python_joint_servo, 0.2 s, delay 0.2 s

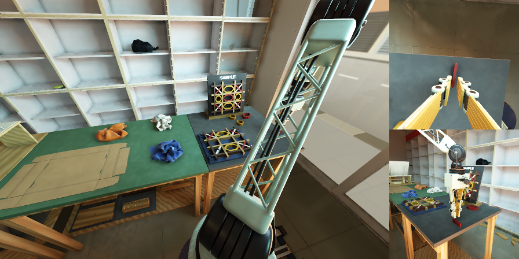R joints 87 45 83 1 53 41, 86 -882 73, 1 2 -100, -78 62 1, 18. Torso joints 28. Base. Camera 37 145 651, 52 -59 -61, -75 -66 0
arm.servo_j([1.511, 0.785, 1.446, 0.013, 0.929, 0.723])
arm.gripper.move(0.018)
torso.move(0.028)
base.move(0.000, 0.000, 0.000)

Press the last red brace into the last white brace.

arm.servo_j([1.516, 0.799, 1.446, 0.002, 0.898, 0.742])
